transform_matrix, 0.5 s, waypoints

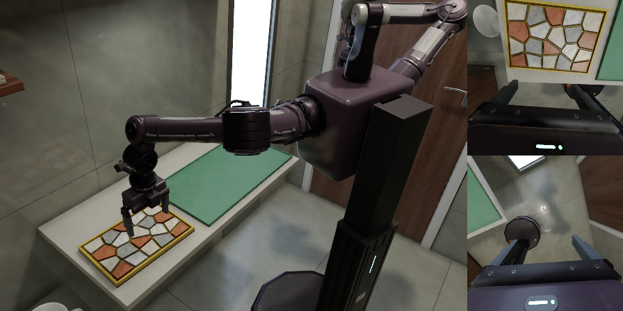R 355 -365 313, 0 0 -100, 0 -100 0, 110. L 179 602 162, 0 0 -100, 25 -97 0, 110. Base. Camera -572 862 908, 67 -48 -56, -56 -82 3
right matrix: 1.000 0.000 -0.002 0.355 0.000 -1.000 0.001 -0.365 -0.002 -0.001 -1.000 0.313; gripper: 0.110
left matrix: 0.967 0.254 0.001 0.179 0.254 -0.967 -0.002 0.602 0.000 0.003 -1.000 0.162; gripper: 0.110
base: 0.000 0.000 0.000

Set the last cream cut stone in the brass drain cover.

done
